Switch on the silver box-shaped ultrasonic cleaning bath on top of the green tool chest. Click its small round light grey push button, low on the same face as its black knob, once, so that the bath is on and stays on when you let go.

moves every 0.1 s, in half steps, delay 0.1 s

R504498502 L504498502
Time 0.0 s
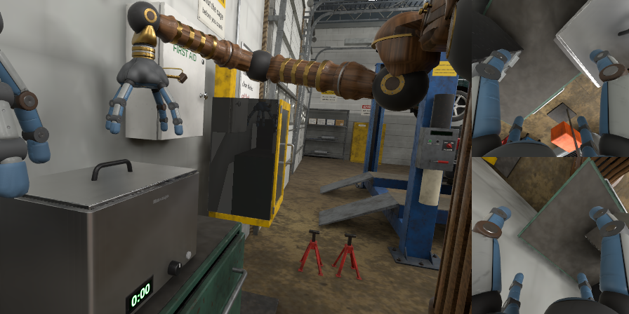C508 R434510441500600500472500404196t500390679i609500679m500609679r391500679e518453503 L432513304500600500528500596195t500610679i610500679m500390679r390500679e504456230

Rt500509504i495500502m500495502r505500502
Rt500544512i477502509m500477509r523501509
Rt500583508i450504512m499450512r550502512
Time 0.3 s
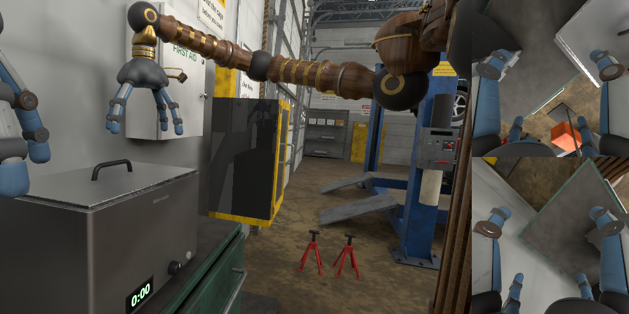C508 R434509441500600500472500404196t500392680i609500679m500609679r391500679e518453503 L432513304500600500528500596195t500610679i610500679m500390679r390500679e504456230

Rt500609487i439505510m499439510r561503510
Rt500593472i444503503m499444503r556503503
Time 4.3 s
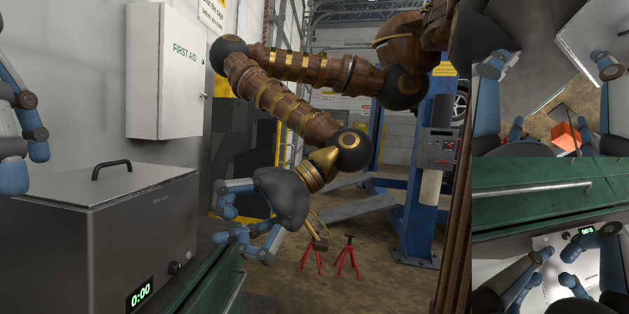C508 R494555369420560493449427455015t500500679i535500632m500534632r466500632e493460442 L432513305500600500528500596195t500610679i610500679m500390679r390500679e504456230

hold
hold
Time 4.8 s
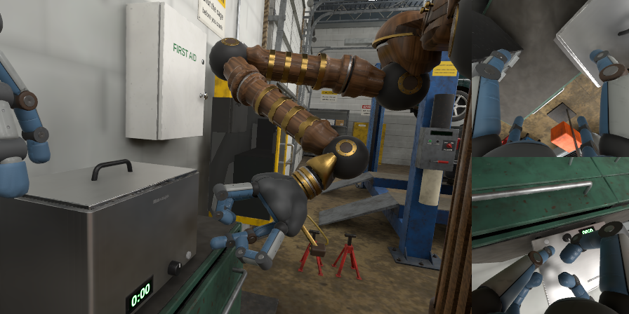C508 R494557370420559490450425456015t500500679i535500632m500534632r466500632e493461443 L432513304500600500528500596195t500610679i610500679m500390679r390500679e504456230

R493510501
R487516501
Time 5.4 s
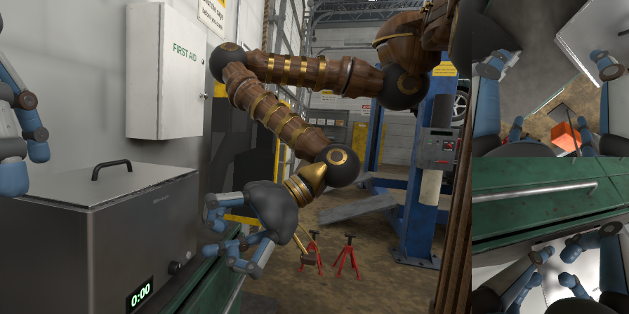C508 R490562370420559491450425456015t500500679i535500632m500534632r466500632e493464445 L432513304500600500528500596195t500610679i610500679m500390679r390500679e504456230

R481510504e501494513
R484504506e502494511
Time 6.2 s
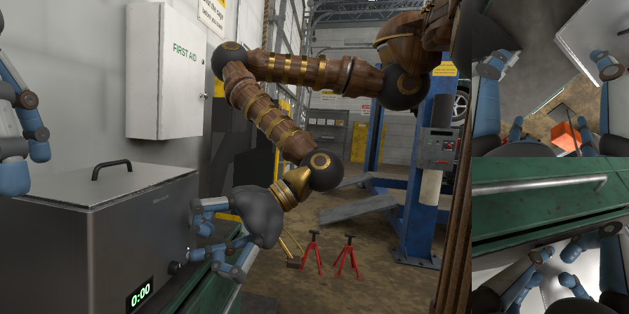C508 R484564371420559490450425456015t500500679i535500632m500534632r466500632e493462448 L432513304500600500528500596195t500610679i610500679m500390679r390500679e504456230

hold
hold
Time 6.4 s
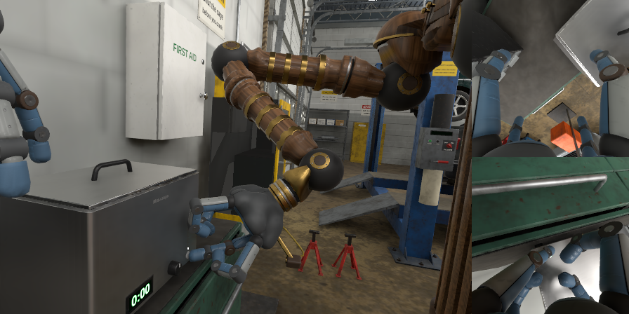C508 R484564371420559490450425456015t500500679i535500632m500534632r466500632e493462448 L432513304500600500528500596195t500610679i610500679m500390679r390500679e504456230

hold
R511496498
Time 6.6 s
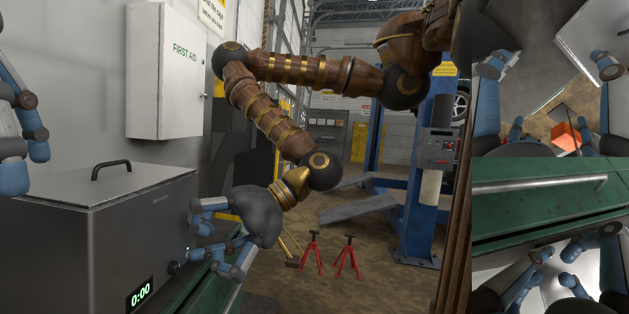C508 R484564371420559490450425456014t500500679i535500632m500534632r466500632e493462448 L432513304500600500528500596195t500610679i610500679m500390679r390500679e503456230

R529490490e497508476
R549480479t500500499e494506464
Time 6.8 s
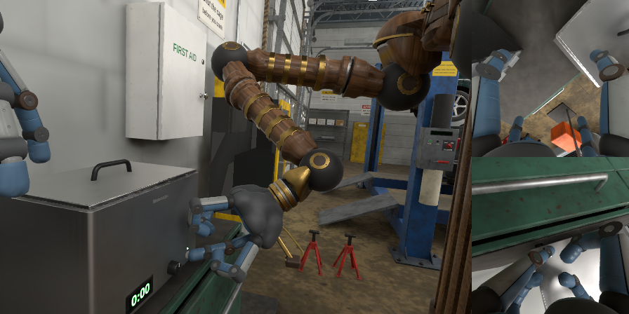C508 R484564371420559490450425456015t500500679i535500632m500534632r466500632e493463448 L432513305500600500528500596195t500610679i610500679m500390679r390500679e504456230

R562468473e496508452
R565458467e496504449
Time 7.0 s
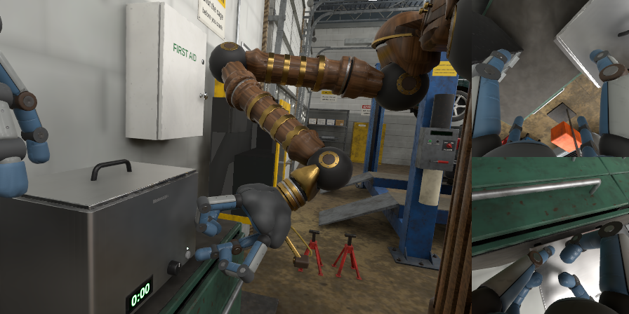C508 R489562369420559490450425456015t500500679i535500632m500534632r466500632e493463444 L431514305500600500528500596195t500610679i610500679m500390679r390500679e504456230

R562454467t500500501e498500448
R552458471e499496452
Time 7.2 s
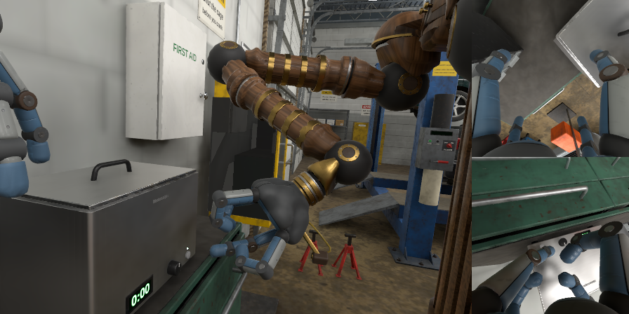C508 R496558365420559490450425456015t500500678i535500632m500534632r466500632e492464438 L432513304500600500528500596195t500610679i610500679m500390679r390500679e504456230

R541464476e502496458
R529476484e501488466
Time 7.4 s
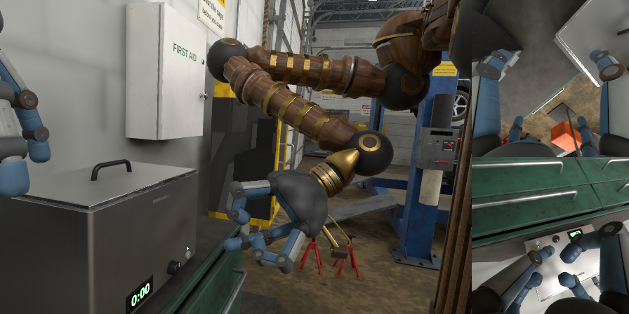C508 R502553362420559490450425456015t500500679i535500632m500534632r466500632e492464433 L432513304500600500528500596195t500610679i610500679m500390679r390500679e504456230

R522484491e504484469
R514492495e502488482
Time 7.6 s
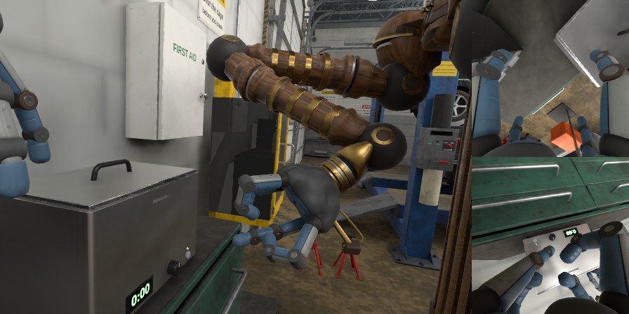C508 R505550360420559490450425456015t500500679i535500632m500534632r466500632e493463428 L432513304500600500528500596195t500610679i610500679m500390679r390500679e504456230

hold
hold
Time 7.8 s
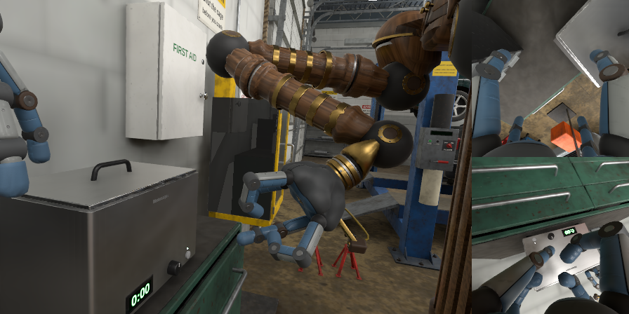C508 R506549359420559490450425456015t500500679i535500632m500534632r466500632e493461426 L432513304500600500528500596195t500610679i610500679m500390679r390500679e504456230

hold
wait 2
R506498503
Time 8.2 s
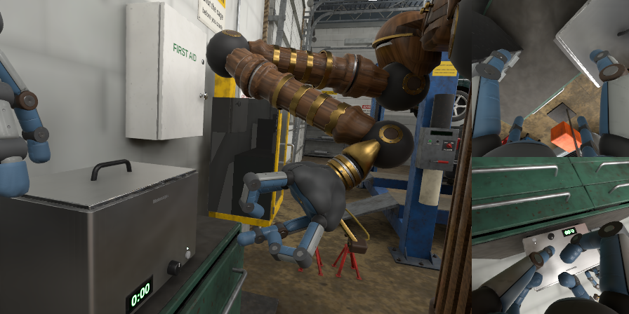C508 R506549359420559491450425456015t500500679i535500632m500534632r466500632e493461426 L432513305500600500528500596195t500610679i610500679m500390679r390500679e504456230

hold
R504498502
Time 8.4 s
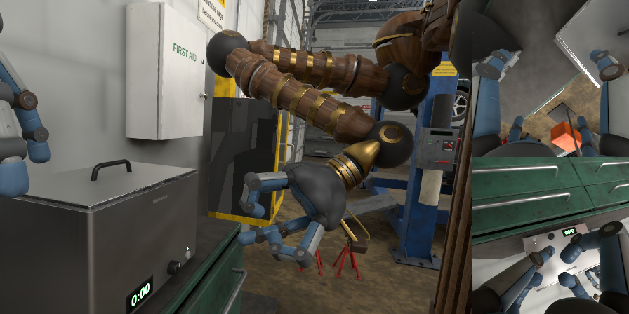C508 R507549359420559491450425456015t500500679i535500632m500534632r466500632e493461426 L432513304500600500528500596195t500610679i610500679m500390679r390500679e504456230

hold
hold
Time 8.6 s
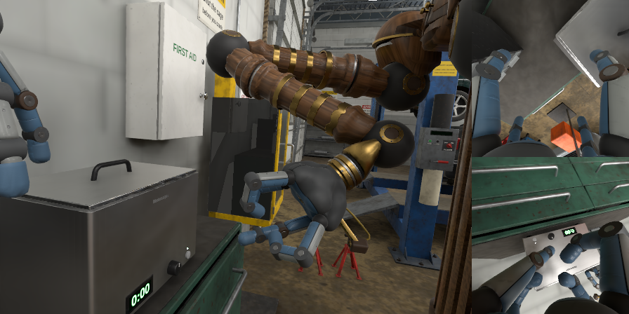C508 R507549359420559491450425456015t500500679i535500632m500534632r466500632e493461426 L432513304500600500528500596195t500610679i610500679m500390679r390500679e504456230

hold
hold
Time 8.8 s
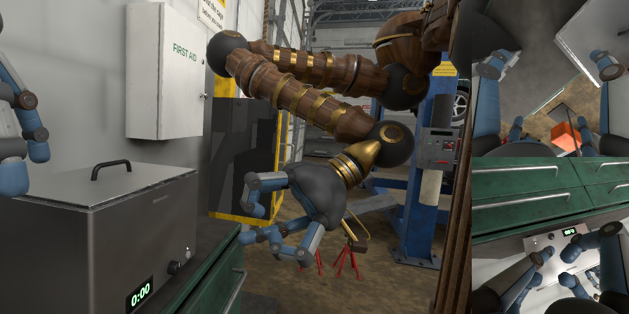C508 R507549359420559491450425456015t500500679i535500632m500534632r466500632e493461426 L432513304500600500528500596195t500610679i610500679m500390679r390500679e504456230

hold
hold
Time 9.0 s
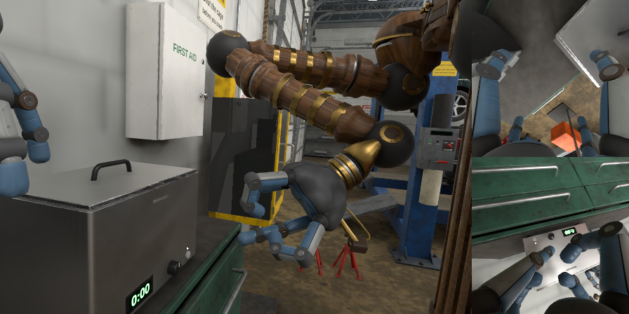C508 R507549359420559491450425456015t500500679i535500632m500534632r466500632e493461426 L432513304500600500528500596195t500610679i610500679m500390679r390500679e504456230

hold
hold
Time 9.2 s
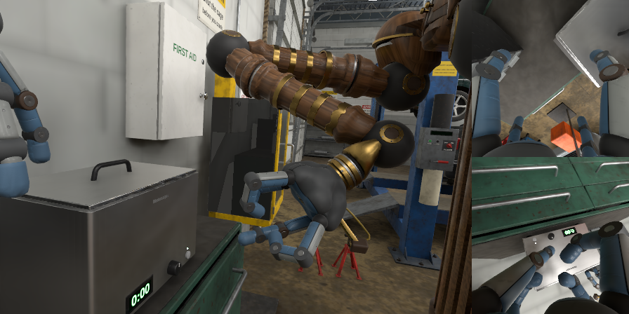C508 R507549359420559491450425456015t500500679i535500632m500534632r466500632e493461426 L432513304500600500528500596195t500610679i610500679m500390679r390500679e504456230

done
